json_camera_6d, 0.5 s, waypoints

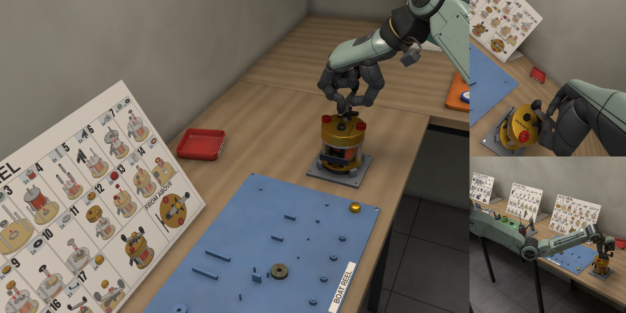R 231 -110 941, 7 74 67, -88 -27 38, 4, tips 22 39 129, 24 70 131, 8 54 76, -13 52 68. Base. Camera 635, -8 -80 -60
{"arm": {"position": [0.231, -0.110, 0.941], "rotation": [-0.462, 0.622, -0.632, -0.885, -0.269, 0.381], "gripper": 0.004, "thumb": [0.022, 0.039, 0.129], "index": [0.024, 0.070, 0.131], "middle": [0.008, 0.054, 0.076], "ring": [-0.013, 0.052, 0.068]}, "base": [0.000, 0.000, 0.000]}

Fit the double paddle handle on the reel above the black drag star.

{"arm": {"position": [0.232, -0.105, 0.944], "rotation": [-0.455, 0.624, -0.636, -0.888, -0.264, 0.376], "gripper": 0.000, "thumb": [0.023, 0.046, 0.125], "index": [0.025, 0.063, 0.127], "middle": [0.008, 0.054, 0.076], "ring": [-0.013, 0.052, 0.068]}, "base": [0.000, 0.000, 0.000]}
